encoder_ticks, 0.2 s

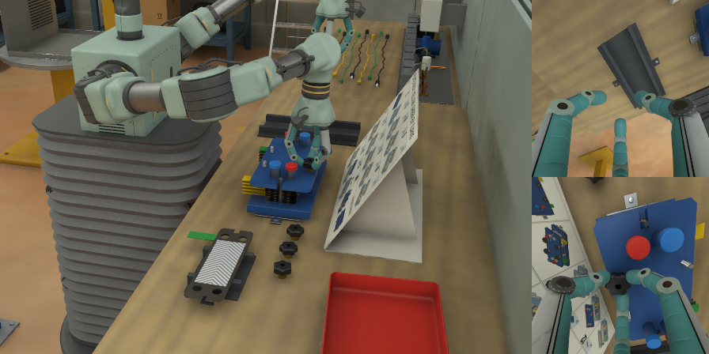R joints 108 32 -96 92 -114 119 63, 509 -175 105, -4 -4 -100, -73 68 0, 27, tips 0 -24 145, 17 7 146, -17 14 145. L joints 127 41 -103 86 -110 130 -93, 491 264 238, 0 0 -100, 0 -100 0, 44, tips 0 30 147, 26 -15 146, -26 -15 146. Torso joints 248. Base. Camera 685 -1395 692, -19 87 -46, 97 22 1
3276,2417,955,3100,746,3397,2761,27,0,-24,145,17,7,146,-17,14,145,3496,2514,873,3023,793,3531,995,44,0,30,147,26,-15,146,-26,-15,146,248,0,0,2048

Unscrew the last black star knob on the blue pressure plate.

3304,2407,911,3090,792,3354,2346,12,0,7,128,-21,-11,114,13,-10,120,3495,2514,872,3021,793,3531,993,44,0,30,147,26,-15,147,-25,-15,147,248,0,0,2048
